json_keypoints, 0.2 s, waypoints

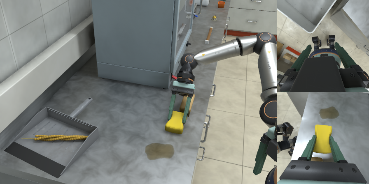R 288 -463 30, 52 51 -69, 70 -71 0, 43. L 347 -6 196, 0 0 -100, 0 -100 0, 80. Camera 814 246 736, -38 -74 -56, -89 46 0
{"right": {"points": [225.8, -524.1, 112.3, 266.0, -440.6, 29.8, 310.5, -485.8, 30.0]}, "left": {"points": [347.0, -6.3, 316.1, 347.3, -56.2, 196.1, 347.3, 43.8, 196.2]}}

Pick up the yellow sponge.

{"right": {"points": [238.0, -502.8, 134.4, 282.1, -422.4, 51.1, 323.0, -468.6, 51.0]}, "left": {"points": [347.0, -5.8, 316.2, 347.4, -55.8, 196.2, 347.4, 44.2, 196.2]}}
